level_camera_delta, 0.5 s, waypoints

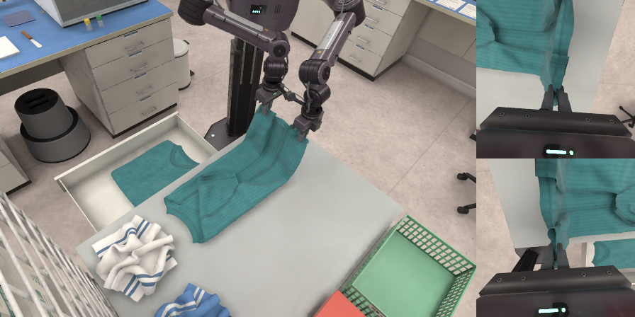R 170 832 886, 0 100 0, -73 0 -68, 6. L 296 832 752, 0 100 0, 73 0 68, 7. Base. Camera 1816, 5 79 61, 100 -7 0

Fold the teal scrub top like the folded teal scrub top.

R502500500500500500501 L502500500500500500499 B500500500
